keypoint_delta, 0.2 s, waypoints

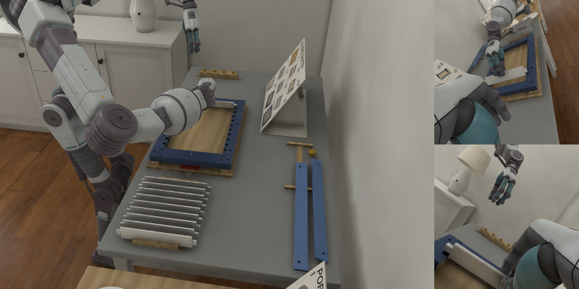R -35 849 1480, 10 86 50, 12 -51 85, 0, tips 21 46 153, 28 67 154, 6 67 154. L -121 744 1805, 1 100 0, -31 0 95, 50, tips 22 -23 153, 29 -93 155, 6 -93 154. Base. Camera 1736, 0 59 81, 100 0 0

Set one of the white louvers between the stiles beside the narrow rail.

R502509506499501500499501500t502526490i501482492m501490495 L500500500499500504502500496t500500500
